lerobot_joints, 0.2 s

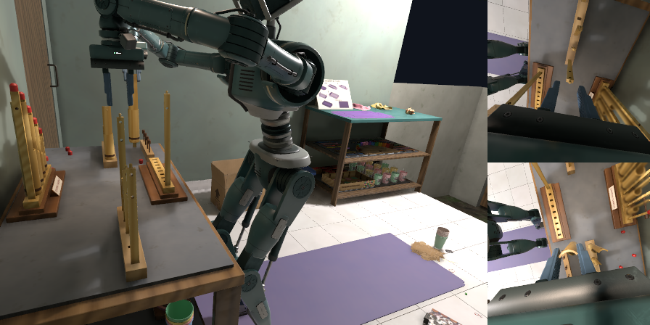R joints 91 47 -66 97 -74 98 -35, 460 -170 342, 0 34 -94, 100 1 0, 31. L joints 107 37 -92 80 -78 101 -46, 523 211 326, -1 0 -100, 100 1 -1, 34. Torso joints 428. Base. Camera 563 1011 456, -40 -85 -33, -91 40 8
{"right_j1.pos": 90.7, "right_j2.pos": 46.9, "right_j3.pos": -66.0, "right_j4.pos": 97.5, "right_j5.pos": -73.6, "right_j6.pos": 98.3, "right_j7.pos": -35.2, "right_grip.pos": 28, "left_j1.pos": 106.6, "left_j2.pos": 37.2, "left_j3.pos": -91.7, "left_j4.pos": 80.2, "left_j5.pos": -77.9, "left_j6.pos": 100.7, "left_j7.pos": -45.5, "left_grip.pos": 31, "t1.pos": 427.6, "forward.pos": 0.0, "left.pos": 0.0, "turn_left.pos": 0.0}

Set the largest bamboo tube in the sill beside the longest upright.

{"right_j1.pos": 91.4, "right_j2.pos": 40.5, "right_j3.pos": -66.7, "right_j4.pos": 99.4, "right_j5.pos": -74.7, "right_j6.pos": 96.0, "right_j7.pos": -27.6, "right_grip.pos": 0, "left_j1.pos": 105.7, "left_j2.pos": 37.5, "left_j3.pos": -92.0, "left_j4.pos": 80.3, "left_j5.pos": -78.8, "left_j6.pos": 99.6, "left_j7.pos": -45.8, "left_grip.pos": 31, "t1.pos": 427.7, "forward.pos": -0.1, "left.pos": 0.2, "turn_left.pos": 0.0}
